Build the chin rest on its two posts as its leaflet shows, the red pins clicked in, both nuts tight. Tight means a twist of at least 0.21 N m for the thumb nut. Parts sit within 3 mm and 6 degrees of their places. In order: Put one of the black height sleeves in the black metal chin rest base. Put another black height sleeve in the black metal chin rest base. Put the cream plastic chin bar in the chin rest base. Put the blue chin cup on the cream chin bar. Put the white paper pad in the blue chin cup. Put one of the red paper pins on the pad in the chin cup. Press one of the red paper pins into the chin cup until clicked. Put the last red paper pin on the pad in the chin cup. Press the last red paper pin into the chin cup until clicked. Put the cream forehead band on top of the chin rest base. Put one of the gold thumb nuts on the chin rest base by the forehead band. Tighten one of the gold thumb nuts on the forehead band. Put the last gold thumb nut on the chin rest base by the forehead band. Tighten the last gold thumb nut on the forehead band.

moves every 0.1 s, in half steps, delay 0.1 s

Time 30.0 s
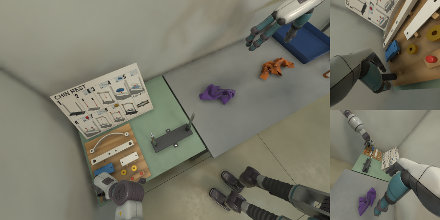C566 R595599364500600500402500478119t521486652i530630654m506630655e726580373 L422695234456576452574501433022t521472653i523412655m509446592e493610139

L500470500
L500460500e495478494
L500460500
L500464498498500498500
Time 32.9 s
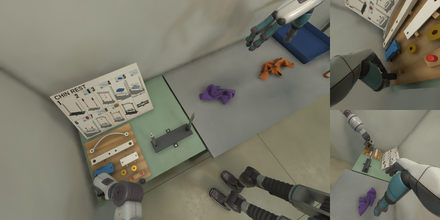C566 R595599364500600500402500478119t521486652i530630654m506630655e726580373 L422695234456576452574501433007t522463653i524425655m509446585e493610139

L502480500m500500496
L502460502
L509440507500504500500m500500497
L520428516498508500500t501490498m500499498e497468488
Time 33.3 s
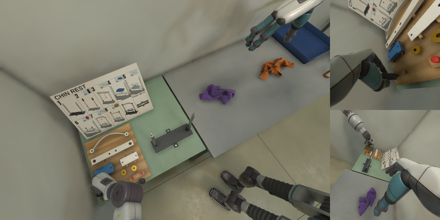C566 R594599364500600500402500478119t521486652i530630654m506630655e726580373 L423688234455576453573501432007t522463653i525425655m509446581e493607137

L537426533500514500500
L552430548500520500500
L559434551500522498500
L559434553500522498500
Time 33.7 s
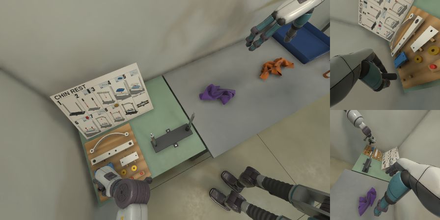C566 R595599364500600500402500478119t521486652i530630654m506630655e726580373 L433672243449576459563501423008t521463653i525425655m509445579e493602135

L561434553500522500500
L561434555500522500500e491484511
L559434555500522498500e489482515
L559434555500522498500
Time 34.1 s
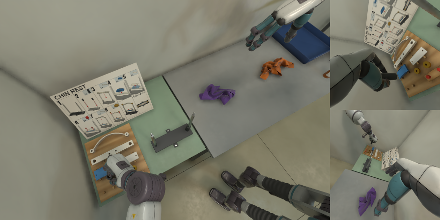C566 R595599364500600500402500478119t521486652i530630654m506630655e726580373 L446658255443576468549501413008t521463653i525425655m509445579e491598136

L559434553500522500500
L561436553500522500500
L559434553500522498500
L559432553500522498500e485486529
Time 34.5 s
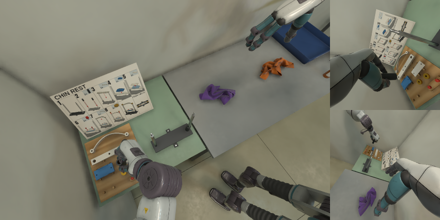C566 R595599364500600500402500478119t521486652i530630654m506630655e726580373 L459644267439576478534500406008t521463653i525425655m509445579e489597141

L559434553500522498500e483484534
L561438555500522500500e481486538
L565450556500520500500
L565462556500516498500
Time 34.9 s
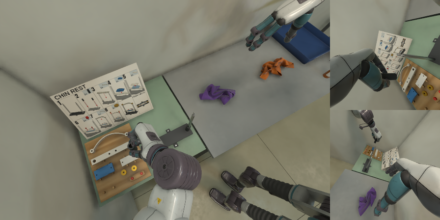C566 R595599364500600500402500478119t521486652i530630654m506630655e726580373 L472631280436576488518500402008t521463653i525425655m509445579e485594150

L561482551500510498500
L552498544500506500500
L537506531
L524506520
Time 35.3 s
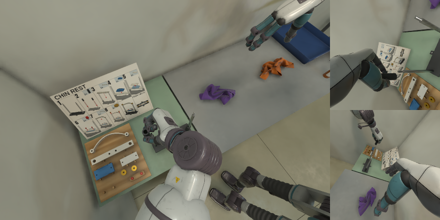C566 R595599364500600500402500478119t521486652i530630654m506630655e726580373 L483629289436576492513500401008t521463653i525425655m509445579e482597161

L513504509t503489498m500499499
hold
hold
hold
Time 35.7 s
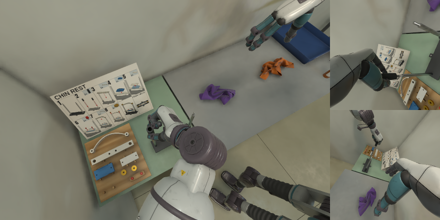C566 R595599364500600500402500478119t521486652i530630654m506630655e726580373 L485629290436576492513500401008t523463653i525425655m509444579e482598163

hold
L498502500502500500500
L498504500504498500500e501496494
L498510500
L500514502
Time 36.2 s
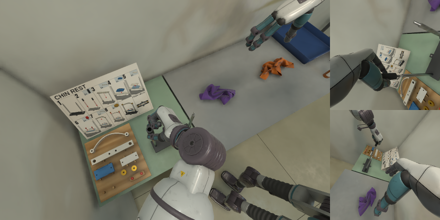C566 R595599364500600500402500478119t521486652i530630654m506630655e726580373 L484630291436576492514502401008t523463654i525425655m509444579e482598163

L500522500
L500522500
L500526500
L500526500
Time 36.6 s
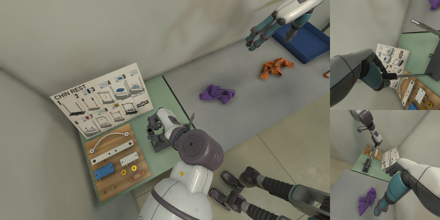C566 R595599364500600500402500478119t521486652i530630654m506630655e726580373 L484634291436577492514502401008t523463654i525425655m509444579e482600162

L500520500
L500514500
L500510500
L500508500
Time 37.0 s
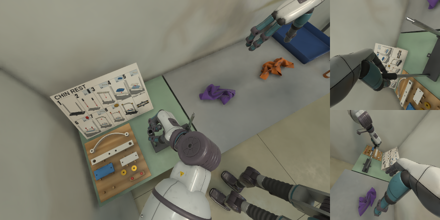C566 R595599364500600500402500478119t521486652i530630654m506630655e726580373 L484639291436576492514502401008t523463654i525425655m509444579e483602162

L500506500
L500506500
L500504500
hold
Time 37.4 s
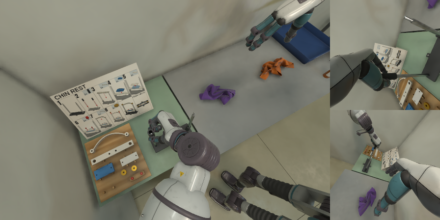C566 R595599364500600500402500478119t521486652i530630654m506630655e726580373 L484640291436576492514502401008t523463654i525425655m509444579e483603162

hold
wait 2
L500522500t501489497
L500544500
L500566500e506522497
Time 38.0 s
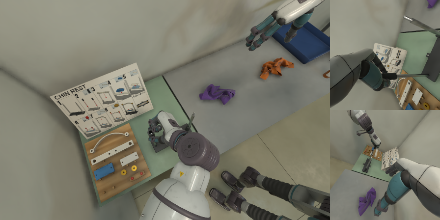C566 R595599364500600500402500478119t521486652i530630654m506630655e726580373 L484643291436577492514502401008t523463653i525425655m509444579e484605162

L500576500498502500500
L500586500
L500590500
L500592500e510536501
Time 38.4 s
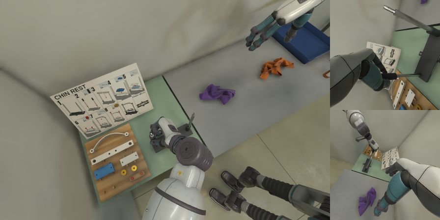C566 R595599364500600500402500478119t521486652i530630654m506630655e726580373 L484660291436577492513501401008t523463653i525425655m509444579e486612161

L500592500500500500500e510534503
L500590500498500500500e512536505
L500586500e512536505
L500578500e512532503
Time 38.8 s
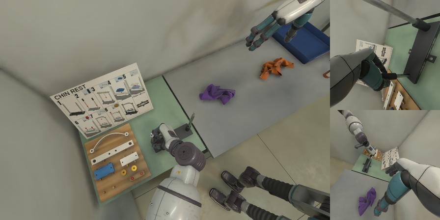C566 R595599364500600500402500478119t521486652i530630654m506630655e726580373 L484680291436576491514499401008t523463653i525425655m509444579e488620163

L502564500500502500500e510526503
L500544502
L500534500
L500516500
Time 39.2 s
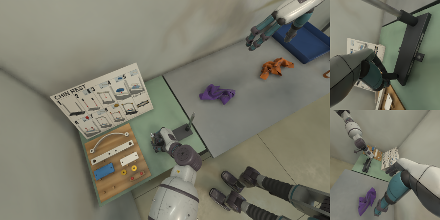C566 R595599364500600500402500478119t521486652i530630654m506630655e726580373 L484692291436576491513499401008t523463653i525425655m509444579e490624163

hold
hold
hold
hold
Lt500495499i500506499
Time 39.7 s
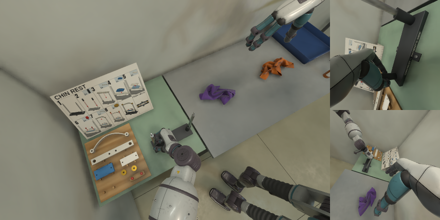C566 R595599364500600500402500478119t521486652i530630654m506630655e726580373 L484694291436576491513499401008t522463653i525425655m509444579e490624163

Lt501500500i500501500
Lt500501500i500499500
hold
Lt500501500i500499500
Li500499500
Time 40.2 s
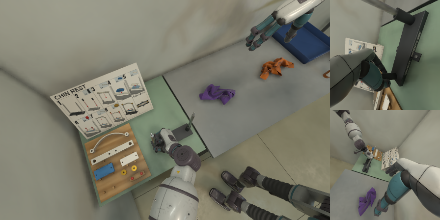C566 R595599364500600500402500478119t521486652i530630654m506630655e726580373 L484694291436576491513499401012t522465654i524423656m509444578e490624163

Lt500505500i500495500
hold
Lt500503500m500501503
Lt499499500i499498500m500502508
Lt499499499i498497499m500502509
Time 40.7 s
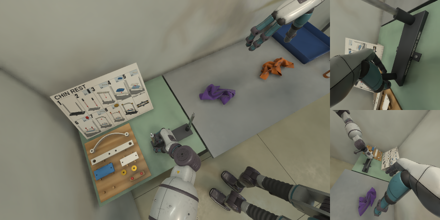C566 R595599364500600500402500478119t521486652i530630654m506630655e726580373 L484694291436576491513499401018t522470654i524418656m509445580e490624163

L500498500t499503500i498494499m500501509
L506488499t500505500i499493499m500500504
L514472501m500500504
L526458500t500502500m500499504
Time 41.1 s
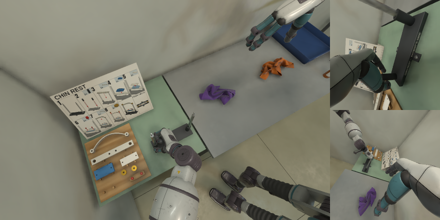C566 R595599364500600500402500478119t521486652i530630654m506630655e726580373 L485692291436576491513499401022t521472653i522412654m509446589e490624163

L538448493500498500500
L544450472500496500500e497486492
L548464448500494500500e502484474
L546480430500492500500e508490459
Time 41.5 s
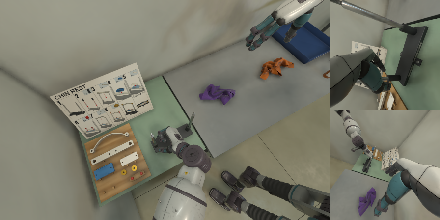C566 R595599364500600500402500478119t521486652i530630654m506630655e726580373 L493681287436576490515500401025t522473653i522410654m509445593e489621160

L539490424500490502500e512494453
L534496429498492502500
L527498441498494500500
L519502460498494500500
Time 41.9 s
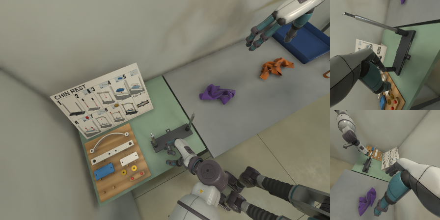C566 R595599364500600500402500478119t521486652i530630654m506630655e726580373 L502679272436576487520500402025t522473653i522410654m509445593e492620150

L509502483
hold
hold
L500500500500500500500
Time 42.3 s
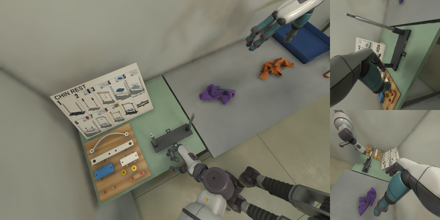C566 R595599364500600500402500478119t521486652i530630654m506630655e726580373 L503679268436576486522500402025t522473653i522410654m509445593e493620149

hold
Lt500505501i500494502m499500505
Lt499517502i502482503m498494527
Lt500530501i505473501m497466552
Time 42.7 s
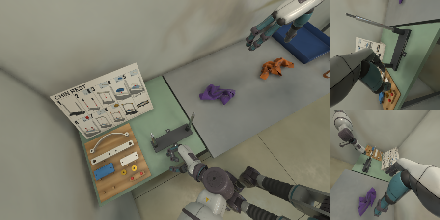C566 R595599364500600500402500478119t521486652i530630654m506630655e726580373 L503679268436576486522500402029t521475654i522407656m508446596e493620149

Lt500533498i508471498m500438553
Lt501525496m502438533
Li506488498m502455510
Li504494499m502478501
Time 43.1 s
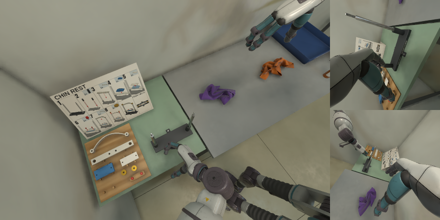C566 R595599364500600500402500478119t521486652i530630654m506630655e726580373 L503679268436576486522500402110t521510653i530375655m508385655e493620149

hold
hold
hold
hold
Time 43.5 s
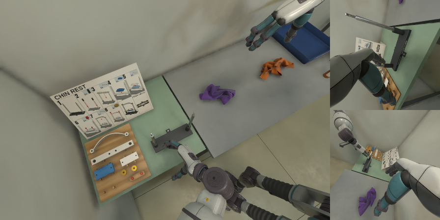C566 R595599364500600500402500478119t521486652i530630654m506630655e726580373 L503679268436576486522500402119t522513651i533372654m509370655e493620149

hold
L479500492501496494500t500490502i500503500m500503500
L456500484505492486500t500487502i500506500m500506500
L436500478508490477500t500485502i500508500m500510500
L421502473510488473500t499487500i500507499m500511500
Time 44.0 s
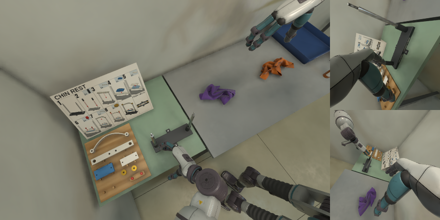C566 R595599364500600500402500478119t521486652i530630654m506630655e726580373 L496680265444582485527500404103t522502653i533380656m509376655e493614142

L405502474509486471500t499489500i500507499m500511500e507438443
L396504481511486469500t500490500i500509500m500511500
L391506496511486469500t500490500i500510500m500511500
L390508510512488473500t500489500i500511500m500511500
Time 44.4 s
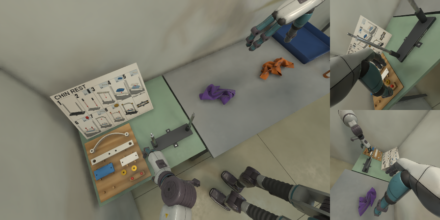C566 R595599364500600500402500478119t521486652i530630654m506630655e726580373 L475681261465593486537500407078t521488654i533391655m509390655e495604133

L394510523510490477500t500491500i500511500m500511500
L399514533510492479500t500491500i500511500m500511500
L401514541510494481500i500511500m500511500e480506542
L403516543511496483500t500500499i500501500m500502500e478506548
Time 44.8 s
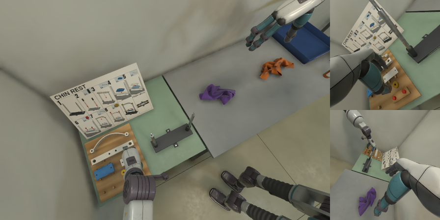C566 R595599364500600500402500478119t521486652i530630654m506630655e726580373 L454684268482598491542500409053t521477654i533404655m509404655e491604139

L404516545509496485500t501494499i500503499m500504499
L407516542509496485500t500501500i500502500m500503500
L419516537507496487500t500500501i500502500m500502500
L431512532507496489500t500494499i500505499m500505499
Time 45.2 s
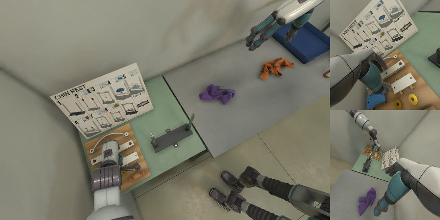C566 R595599364500600500402500478119t521486652i530630654m506630655e726580373 L434688277494600497545500411049t522476653i533407655m509408655e487607151

L450508522505498493500t499500500i501500500m500501500
L465506515504498496500i500501500
L483504508t500503501
Lt500501500m500499500
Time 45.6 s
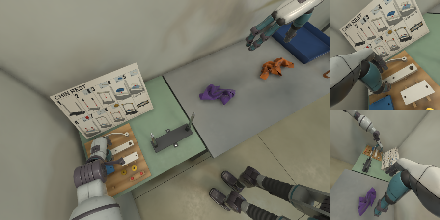C566 R595599364500600500402500478119t521486652i530630654m506630655e726580373 L426689281499600500546500411047t521476653i533408654m509409654e486609158

hold
hold
hold
L502516500t500498500i500501500m500502500
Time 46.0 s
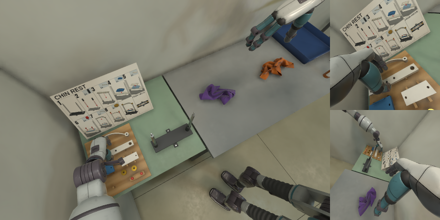C566 R595599364500600500402500478119t521486652i530630654m506630655e726580373 L426689281499600500546500411047t521476653i533409654m509408654e486609158

L504532500t500497500m500501500
L504542500t501490499i500504500m500504499e501510510
L500538502t500498500i500502500m500502500
L500532502500500500500t500497500i500504500m500505500
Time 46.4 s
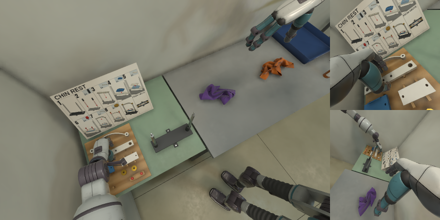C566 R595599364500600500402500478119t521486652i530630654m506630655e726580373 L427696281499600500546500411037t522469653i533412654m509411654e486612159

L502526500t499498500i500504500
L500512500t500497500i500504500m500504500
Lt500497500i500504500m500505500
Lt500497500i500504500
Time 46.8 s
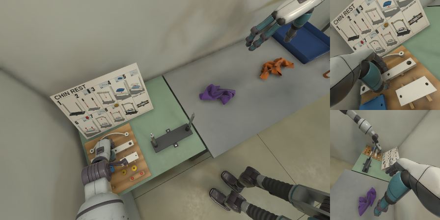C566 R595599364500600500402500478119t521486652i530630654m506630655e726580373 L427700281499600499546500411031t521468653i533416654m509416654e486613160

Lt500497500i500504500m500505500
Lt500501500i500504500m500505500
Lt500499500i501500500m500501500
Lt501490498i500503499m500503498
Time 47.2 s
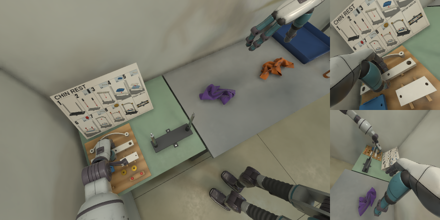C566 R595599364500600500402500478119t521486652i530630654m506630655e726580373 L427700281499600500546500411028t521468653i533420655m509420655e486613160

Lt502480495i499507498m499506497
Lt502476493i498510497m499510496
Lt502479494
L500496500t502479494i499512497m500511496
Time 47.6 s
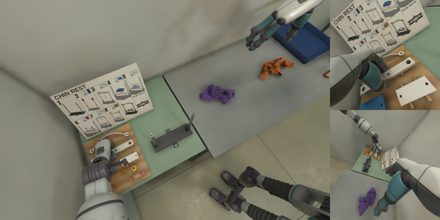C566 R595599364500600500402500478119t521486652i530630654m506630655e726580373 L427700281499600500546500411024t522464653i533419654m509419654e486613160

L500478500
L500458500
L504434500
L512420499
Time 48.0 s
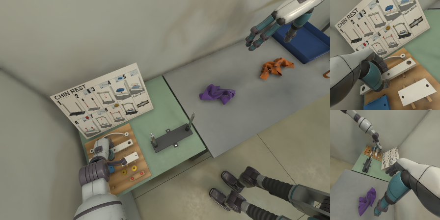C566 R594599364500600500402500478119t521486652i530630654m506630655e726580373 L427692281499600500546500411024t522465653i534420654m510420654e486610158

L520406500e494460478
L530402499e496456476
L536398501498502498500e496460478
L536398501e498464480
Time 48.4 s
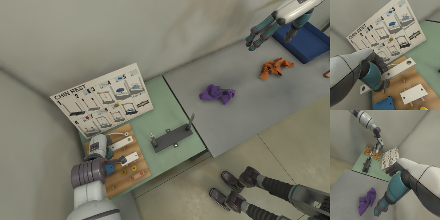C566 R595599364500600500402500478119t521486652i530630654m506630655e726580373 L433671281498600499546500411024t522465653i534420654m510420654e485602152

L538402503e499466484
L538398503
L544404502
L551408504
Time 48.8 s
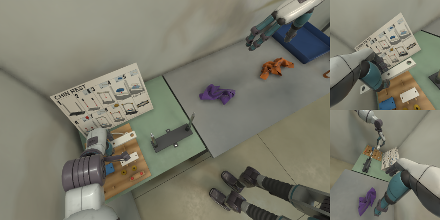C566 R595599364500600500402500478119t521486652i530630654m506630655e726580373 L442650281499600499546500411024t522465653i534420654m510420654e485595149

L563416510
L580432515
L592452520e495482508
L598468523498500498500e493488515
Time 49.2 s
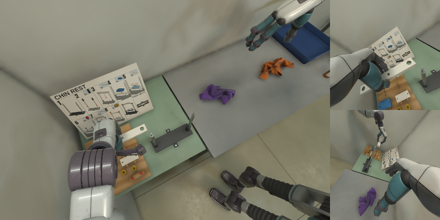C566 R595599364500600500402500478119t521486652i530630654m506630655e726580373 L458635284499600499546500411024t522465653i534420654m510420654e485591148

L601482527e492496523
L601490531e491502529
L601498533e489510537
L600502537e486512545
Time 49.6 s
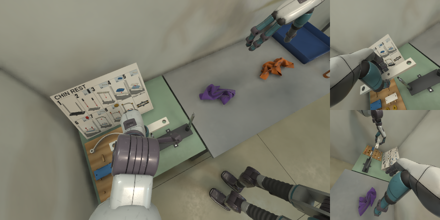C566 R595599364500600500402500478119t521486652i530630654m506630655e726580373 L480633291499600499546499411024t522465653i534420654m510420654e483591154

L596510540e487514553
L590514538500502498500e489518557
L577512533e491514553
L565514528e492514549
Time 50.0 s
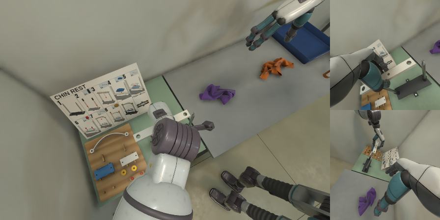C566 R595599364500600500402500478119t521486652i530630654m506630655e726580373 L500635299500600498546499411024t522465653i534420654m510420654e480594165

L546506520e495510537
L529504513e496506524
L514504505
hold
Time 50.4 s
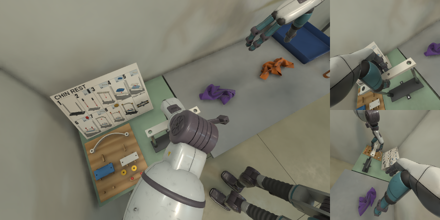C566 R595599364500600500402500478119t521486652i530630654m506630655e726580373 L507637302500600498546499411024t522465653i534420654m510420654e480596171

L500498500
hold
hold
L498502500500498500500
L496504500
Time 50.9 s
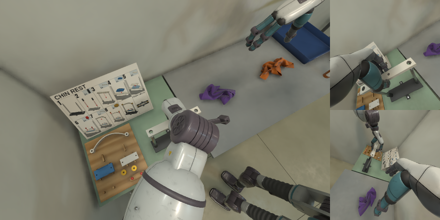C566 R595599364500600500402500478119t521486652i530630654m506630655e726580373 L507637302500600499546499411024t522465653i534420654m510420654e480596171

L498506500
L500510500
L500516500
L500522500
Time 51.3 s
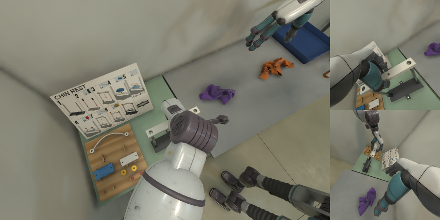C566 R595599364500600500402500478119t521486652i530630654m506630655e726580373 L506639302500600499546499411024t522465653i534420654m510420654e480597171

L500524500
L500524500
L500520500
L500518500
